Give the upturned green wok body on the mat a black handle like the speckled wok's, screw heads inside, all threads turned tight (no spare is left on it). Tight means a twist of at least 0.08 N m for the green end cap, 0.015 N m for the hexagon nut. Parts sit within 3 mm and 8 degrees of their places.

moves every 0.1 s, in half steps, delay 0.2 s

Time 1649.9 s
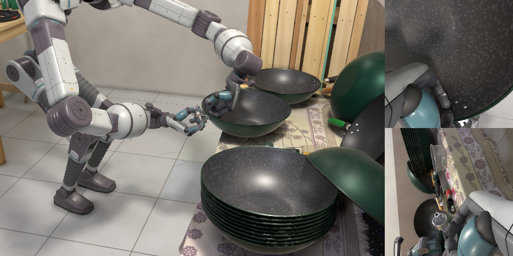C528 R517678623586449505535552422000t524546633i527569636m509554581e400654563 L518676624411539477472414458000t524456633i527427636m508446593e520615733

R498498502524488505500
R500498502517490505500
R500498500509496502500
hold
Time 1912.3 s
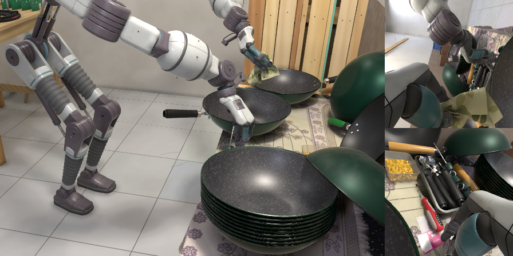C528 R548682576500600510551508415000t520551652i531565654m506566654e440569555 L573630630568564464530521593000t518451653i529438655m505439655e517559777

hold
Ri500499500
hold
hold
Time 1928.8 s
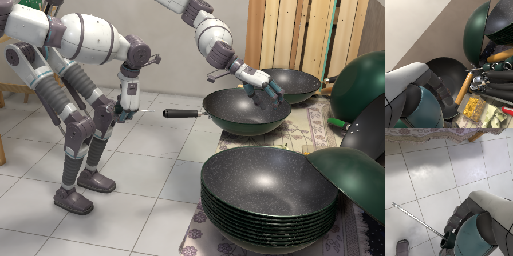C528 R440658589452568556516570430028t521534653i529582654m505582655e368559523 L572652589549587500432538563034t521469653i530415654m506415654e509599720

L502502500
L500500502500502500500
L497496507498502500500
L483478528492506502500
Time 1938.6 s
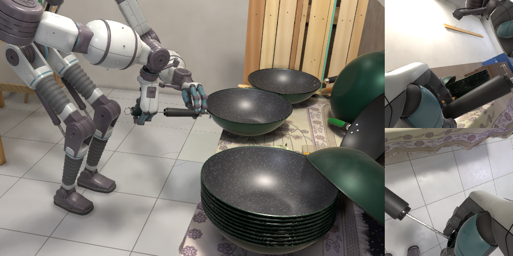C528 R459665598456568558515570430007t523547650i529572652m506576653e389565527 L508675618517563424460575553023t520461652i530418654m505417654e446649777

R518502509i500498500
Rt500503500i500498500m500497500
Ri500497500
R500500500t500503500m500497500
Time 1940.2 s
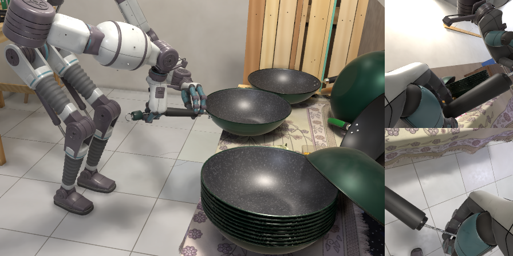C528 R463665600456568558515570430000t522554650i530568653m506567652e393566528 L507675617516563424460575553023t521461652i530418654m506418654e445649777

Rt500494502i500502501m500502501
hold
Rt500501500i500498500m500499500
Rt501509498i500493498m500497499
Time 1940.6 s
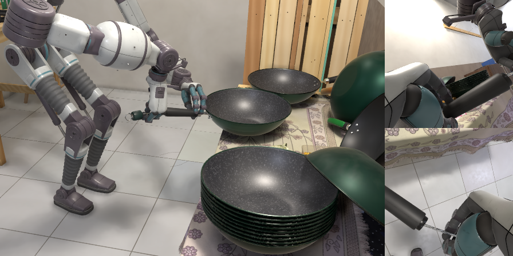C528 R463665600456568558515570430000t522550651i530569654m506568653e393566528 L507675617516563424460575553023t521461652i530418654m506418654e445649777

Rt501513495i500491496m500495498
Rt501511496 Lt504482495i499512497
Rt500503499i500497499m500499500 Lt502491498i499506499m500503499
Rt500495502i500501501m500502501 Lt499500500i501500500m500500501
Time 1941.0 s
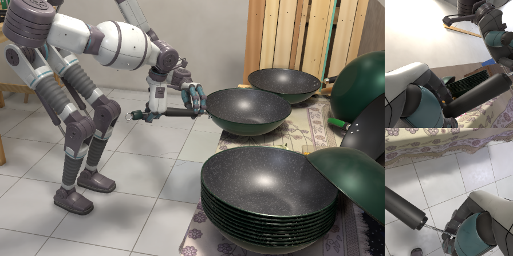C528 R463665600456568558515570430000t522554650i530567653m506565653e393566528 L507675617516563424460575553023t521461652i530418654m506418654e445649777

Rt500494502i500502501 Lt500501500i500499500m500499500
Rt500495502i500502501m500499501
Rt500499502i500498501m500498501 Lt501500500i500499500m500499500
Rt500501501m500501501 Lt501501500i500499500m500498500
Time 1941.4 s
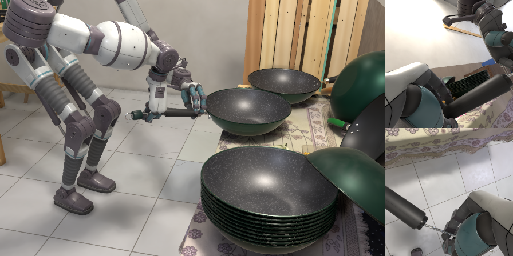C528 R463665600456568558515570430000t522549652i530569654m506567653e393566528 L507675618516563424460575553026t521463653i531416654m506417654e445649777

Rt500503500i500495500 Lt501506500i500494500m500494500
Rt500503499i500498499m500499500 Lt500514500i500491500m500491500
Rt501509497i499494497m500495498 Lt500515500i500488500m500489500
Rt502515494i499491495m500493497 Li500492500m500493500
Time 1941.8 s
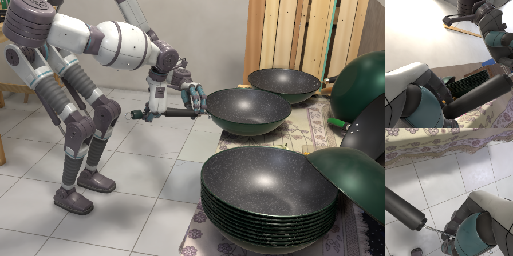C528 R463665600456568558515570430000t521550653i530567655m506567655e393566528 L507675618516563424460575553033t522466653i530413654m506413654e445649777

Ri499491496 Lt500505500i499497500m500497500
Rt501507498i500495498m500498499 Lt500501500
Rt500498500i501500500m500500501 Li500501500
hold
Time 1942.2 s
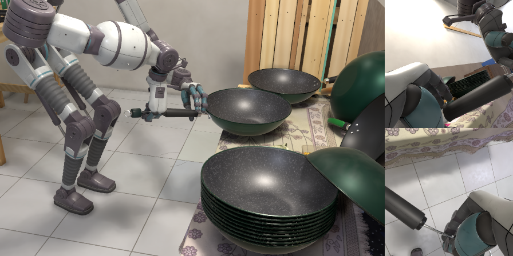C528 R463665600456568558515570430000t521554652i530566654m506563653e393566528 L507675617516563424460575553055t521479653i530404654m506404654e445649777

Rt500498500
hold
Rt501504499i499497499m500499499
Rt502510497i499493498m500497498
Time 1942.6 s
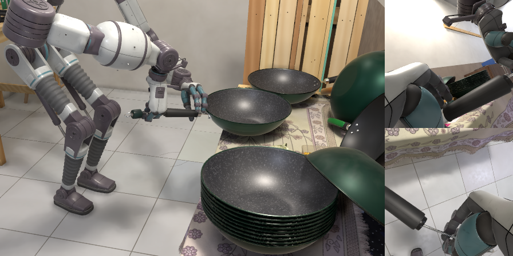C528 R463665600456568558515570430000t521551652i531567654m506563654e393566528 L507675617516563424460575553054t521479653i530404654m506404654e445649777

Rt502515495i499489496m501495497 L498490511
Rt501507498i499494498m500498499 L493476528
Rt500498500i500501500m500501500 L489470537
L483470536
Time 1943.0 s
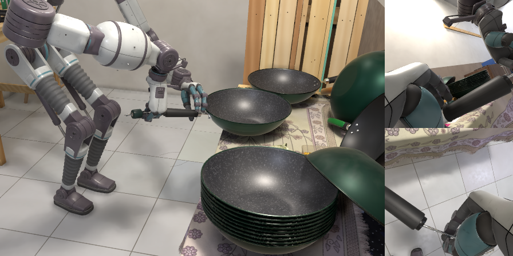C528 R463666600456568558515570430000t521553651i530566654m506562653e393566528 L507673619517563424460575553054t521479653i530404654m506404654e447647780

L475472525498502500500
Ri500499500 L464478511494504499500
Rt501503499i500497499m500499499 L453482499491504498500
Rt502510497i500492497m501496498 L448484494491502498500
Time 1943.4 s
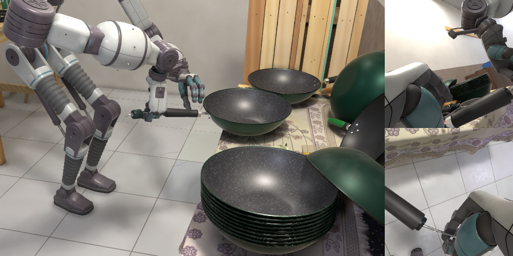C528 R463665600456568558515570430000t521551652i530567654m506564654e393566528 L503667626516562423461575553054t521479653i530404654m506404654e445645788

Rt503515495i499489496m501495498 L448482496493504497500
Rt502507499i499495499m500498500 L450482496494504499500
Rt500498501i499500500m500501501 L465488497494502499500
Ri500501500 L483496497
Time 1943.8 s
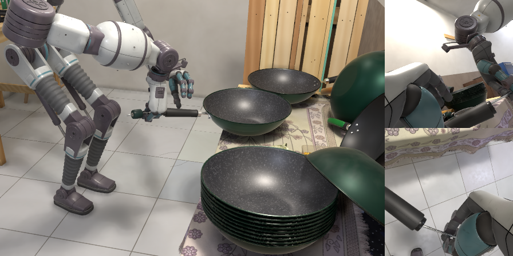C528 R463665600456568558515570430000t521553651i530566654m506562653e393566528 L491663625515557419463579549054t521479653i530404654m506404654e434648788

Ri501500500
hold
Ri500498500
Rt501504499i499496499m500498499
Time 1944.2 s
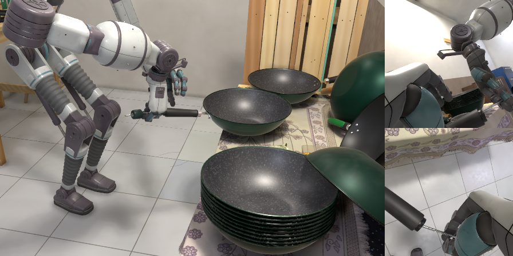C528 R463665600456568558515570430000t521551652i530568655m506564654e393566528 L488662624515555418464580548054t521479653i530404654m506404654e430650787

Rt502511497i499492497m500496499
Rt502515495i499489496m500495498 Lt500505501i499494501m500507497
Rt502514495i499489496 Lt500515502i496483502m500522484
Ri500490496m500495498 Lt500527501i493474501m502537462
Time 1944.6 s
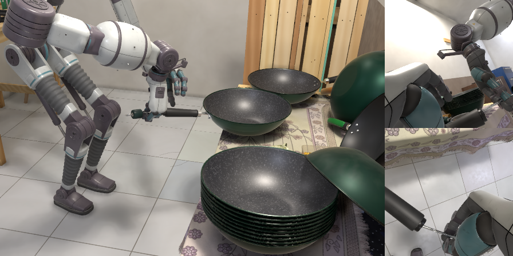C528 R463665600456568558515570430000t521553652i530566654m506563654e393566528 L488662624515555418464580548054t521479653i530404654m506404654e430650787

Lt501525499i493476498m502531451
Rt502512495 Lt500520497i495483496m502518461
Ri499491496 Lm501506480
Rt501511494i499492496 Lm501503491
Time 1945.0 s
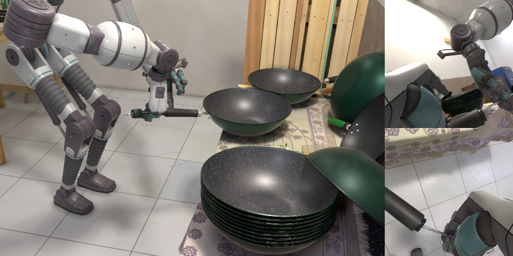C528 R463665600456568558515570430000t521554652i531565654m506562654e393566528 L488662624515555418464580548076t522506654i523377655m508443610e430650787

Lm500501493
Rt501507496i500495498m500497498 Lt500498501i500503501
Rt500500499i500499500m500500499 Lt500495501i500506501
Rt500497500i500502501m500501500 Lt501491501i500509501
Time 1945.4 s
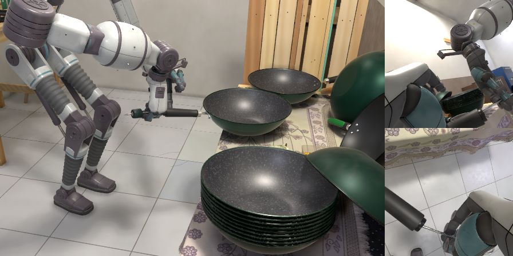C528 R463665600456568558515570430000t521553651i531565654m506561654e393566528 L488662624515555418464580548084t521513652i522371653m508446594e430650787

Rt499497501i500502501 Lt501489501i500510501
Rt500498501m500502501 Lt500489500i499509499
Rt500503500i500498500m501499500 Lt500492500i500509499
Rt501510497i499492497m501496498 Li500510500
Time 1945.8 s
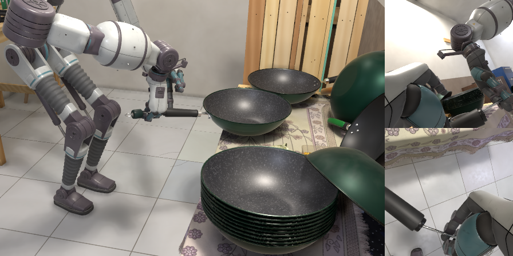C528 R463665600456568558515570430000t521550651i531567655m505562654e393566528 L488662624515555418464580548069t522504653i522383655m508446593e430650787

Rt502515495i499489495m501494497 Lt500499498i500510500
Rt501510497i499493497m500496498 Lt500496500i500511500
Rt500502500i500499500m500499500 Lt500492500i500511500
Rt500497501i500501501m500500501 Lt500489500i501511500
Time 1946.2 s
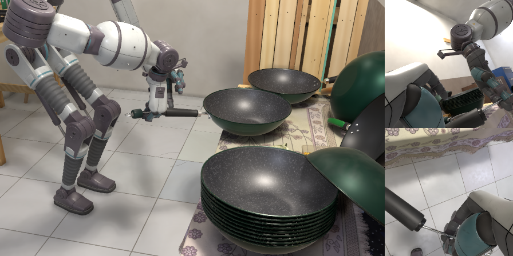C528 R463665600456568558515570430000t521553651i531565654m506562654e393566528 L488662624515555418464580548056t522497653i521396655m508446593e430650787

Lt500489500i501511500
Rm500499500 Lt500489500i501511500
Rm500500499 Lt500489500i501510500
Rt500504499i500497499m500498499 Lt500490500i500505500
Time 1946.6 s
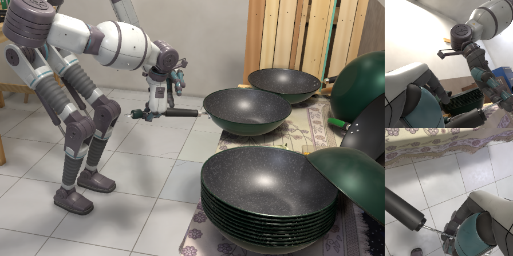C528 R463665600456568558515570430000t521551652i531567655m506563655e393566528 L488662624515555418464580548037t522485653i522409655m508446593e430650787

Rt500510497i499493497m500497498 Lt500490500i500504500
Rt501515494i499490495m500495497 Lt500490500
Rt500506498i499495498m500498499 Lt500499499i500504499
Rt500498500i500501500m500501500 Lt500493499i501510498m501499498
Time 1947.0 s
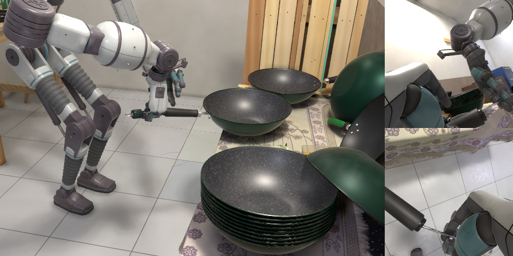C528 R463665600456568558515570430000t520553651i531565654m506562654e393566528 L488662624515555418464580548022t522473653i523416655m508446592e430650787

Lt500499500i499500500m500499500
Lt500497501i500497501
Ri500499500m500499500 Lt500499500i500498500
Lt500492498i501507498m500500498
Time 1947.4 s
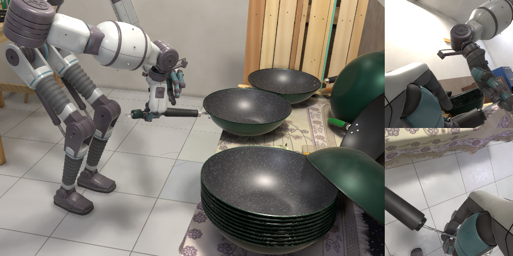C528 R463665600456568558515570430000t520551651i531567654m506563654e393566528 L488662624515555418464580548015t522468653i523420655m508445592e430650787

Rt499500501 Lt500498500i500499500m500500501
Li499496501
Ri500498499
hold
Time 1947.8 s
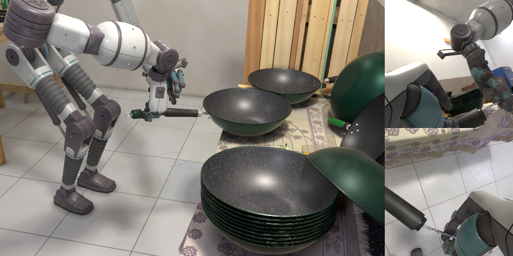C528 R463665600456568558515570430000t520551652i531567655m506563654e393566528 L488662624515555418464580548010t522464653i524422654m508445592e430650787

Rt499501500
Ri499498500
hold
hold
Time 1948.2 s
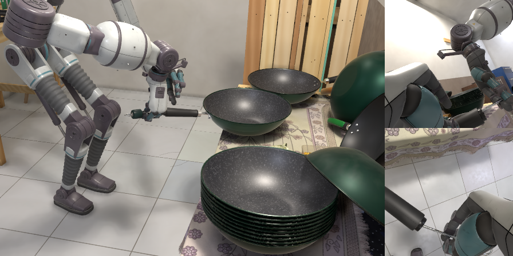C528 R463665600456568558515570430000t520551652i531566654m506563655e393566528 L488662624515555418464580548014t521466653i523418655m508445593e430650787

hold
hold
Ri500498499
hold
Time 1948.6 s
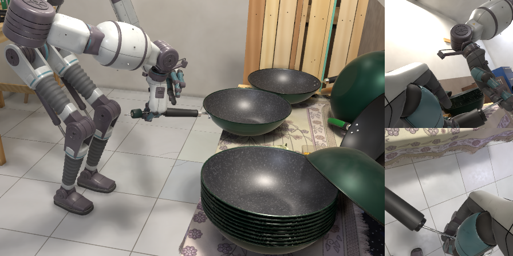C528 R463665600456568558515570430000t520551652i530566655m506563655e393566528 L488662624515555418464580548014t521466653i523418655m508445593e430650787

hold
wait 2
L498500498
L489500494498502500500
L482500489496504499500
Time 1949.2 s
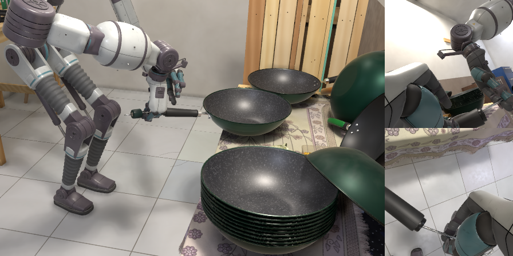C528 R463665600456568558515570430000t520551652i530566655m506563655e393566528 L488662624515555418464580548014t521466653i523418655m508445593e430650787

L479500488494504499500
L479498488494502499500
L477498488494502499500e450518475
L479498488494502499500
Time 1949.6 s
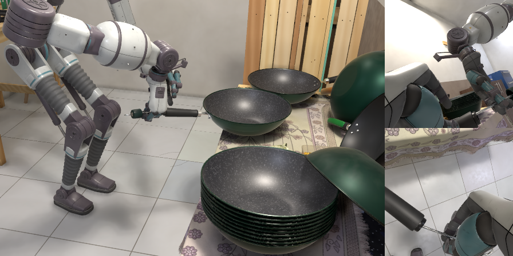C528 R463665600456568558515570430000t520551652i530566655m506563655e393566528 L483662622513552415465582545014t522466653i523418655m508445593e423653783

L479500488494502499500
L479500488495502497500
L479500488496502499500
L479500488494504499500
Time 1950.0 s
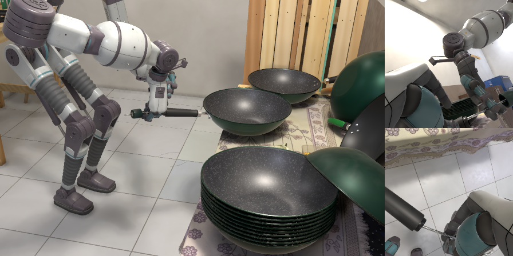C528 R463665600456568558515570430000t520551652i530566655m506563655e393566528 L478661619512548413467584542014t522466653i523418655m508445593e413656777

L483500485
L484502483496502499500
L488504482
L488506480
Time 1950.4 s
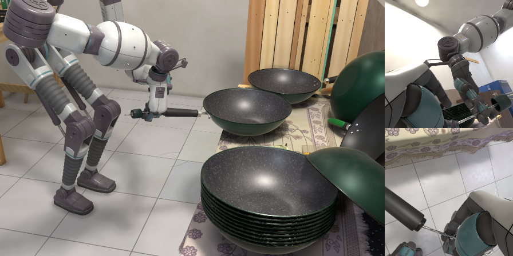C528 R463665600456568558515570430000t520551652i530566655m506563655e393566528 L474662615511545411468586540014t522466653i523418655m508445593e408658772

L489506478498500500500
L492506479
L496504489
hold
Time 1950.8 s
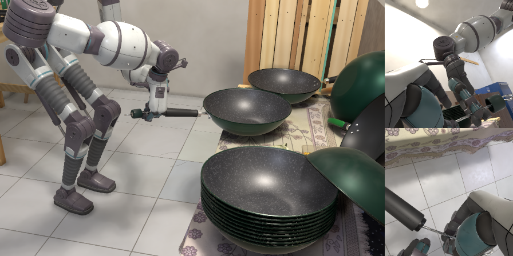C528 R463665600456568558515570430000t520551652i530566655m506563655e393566528 L472663611511544411468587539014t522466653i523418655m508445593e404659767

hold
L500500500
hold
L501502494
L502504491
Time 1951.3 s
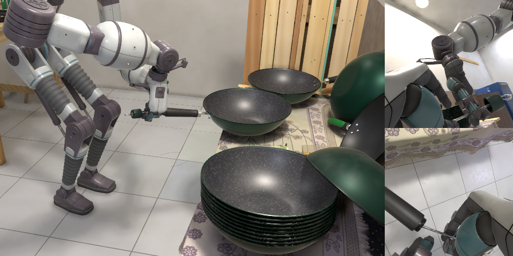C528 R463665600456568558515570430000t520551652i530566655m506563655e393566528 L472663611511544411468586539014t522466653i523418655m508445593e405659767

L500506490500500502500
L500506490
L500506490
L500506490498498502500
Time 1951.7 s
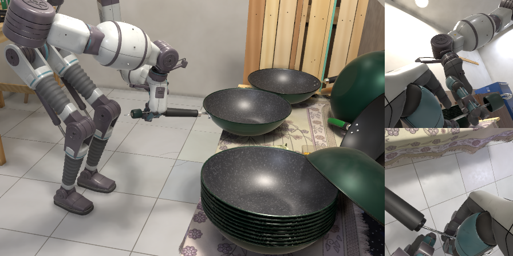C528 R463665600456568558515570430000t520551652i530566655m506563655e393566528 L472664609510544411467586539014t522466653i523418655m508445593e405660765

L500506492
L500506492
L502504489500500502500
L502504489
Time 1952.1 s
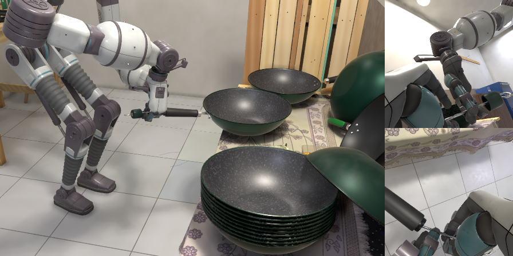C528 R463665600456568558515570430000t520551652i530566655m506563655e393566528 L472665607510544411466586538014t522466653i523418655m508445593e403661762

L500506492
L500506490500498502500e489502484
L500504490
L501502494
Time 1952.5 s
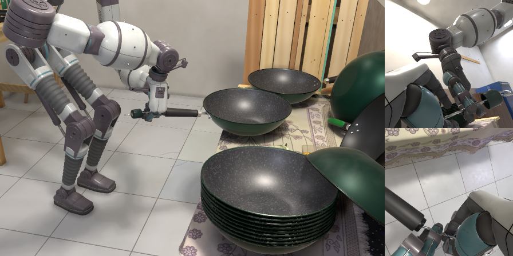C528 R463665600456568558515570430000t520551652i530566655m506563655e393566528 L473666605510544411465586538014t522466653i523418655m508445593e403661760

hold
hold
hold
Lt500496500i500503500
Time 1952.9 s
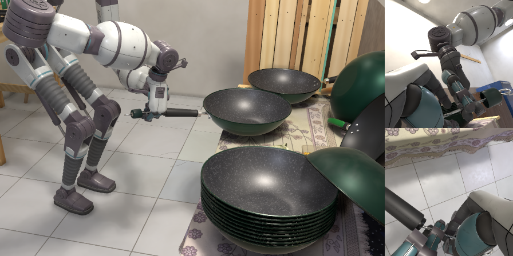C528 R463665600456568558515570430000t520551652i530566655m506563655e393566528 L473667604510544411464585538014t522466653i523418655m508445593e403661759

Lt500494500i501505500
hold
Lt500495500i501505500
Lt500496500i500505500
Lt500496500
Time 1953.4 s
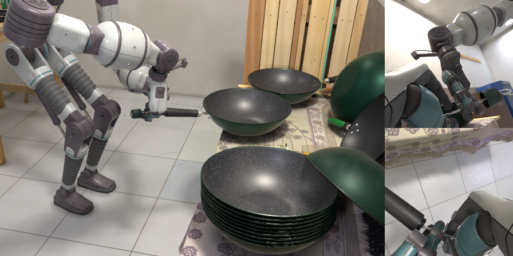C528 R463665600456568558515570430000t520551652i530566655m506563655e393566528 L473667604510544411464585538005t522459653i524424655m508445593e403661759

Lt499496500i500505500
Lt500495500i501505500
Lt500495500i501505500
Lt500495500i501505500
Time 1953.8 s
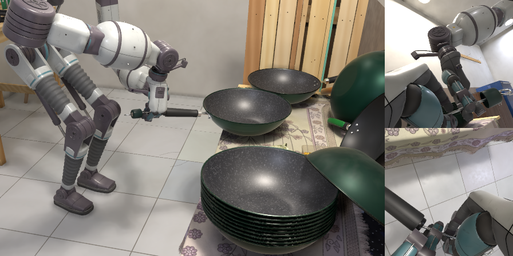C528 R463665600456568558515570430000t520551652i530566655m506563655e393566528 L473667604510544411464585538000t521455653i524429655m508445593e403661759

Lt500495500i501505500
Lt500496498i500504498m500501499
Lt501491496i501509496m500501496
Lt501486494i502514494
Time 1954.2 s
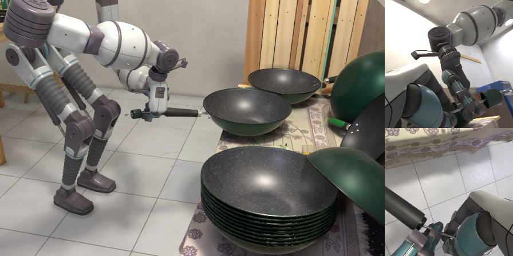C528 R463665600456568558515570430000t520551652i530566655m506563655e393566528 L473667604510544411464585538000t521452654i525432656m508445593e403661759

Li502513495m500500496
Lt501489496m501500496
Lm501500496
Lm500500496
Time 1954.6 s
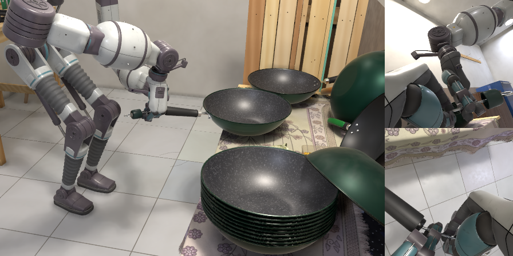C528 R463665600456568558515570430000t520551652i530566655m506563655e393566528 L473667604510544411464585538000t522450652i525433654m509446587e403661759

Lm500500496
hold
Lm500500496
hold
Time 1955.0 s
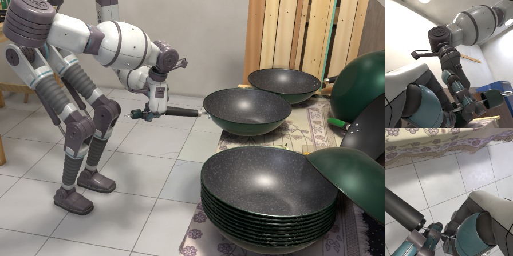C528 R463665600456568558515570430000t520551652i530566655m506563655e393566528 L473667604510544411464585538000t522450652i525433654m509446583e403661759

hold
Lm500499498
hold
hold
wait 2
